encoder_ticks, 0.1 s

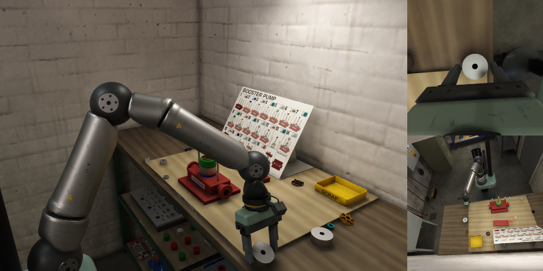R joints -19 24 -47 106 8 52 60, 489 -201 35, 0 -21 -98, -100 -1 0, 71. Torso joints 321. Base. Camera 27 -688 597, 48 80 -35, 85 -52 -1
1836,2324,1512,3249,2142,2643,2730,71,321,0,0,2048

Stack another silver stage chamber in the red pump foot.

1836,2324,1512,3249,2142,2643,2730,52,321,0,0,2048
